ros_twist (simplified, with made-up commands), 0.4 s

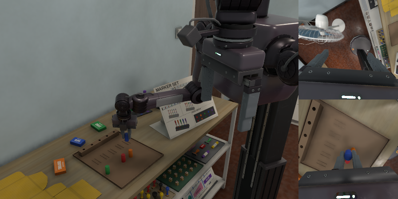R 420 -342 920, -8 -16 -98, -89 46 0, 20. L 396 345 1416, 0 0 -100, 0 -100 0, 110. Base. Camera 670 701 1647, -30 -84 -44, -94 34 -1

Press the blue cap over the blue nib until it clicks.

right_twist: {linear: {x: -0.101, y: -0.263, z: 0.069}, angular: {x: 0.00, y: 0.01, z: -0.38}}
right_gripper: {position: 0.000}
left_twist: {linear: {x: 0.001, y: 0.000, z: 0.000}, angular: {x: 0.00, y: 0.00, z: 0.00}}
left_gripper: {position: 0.110}
cmd_vel: {linear: {x: 0.000, y: 0.000}, angular: {z: 0.000}}
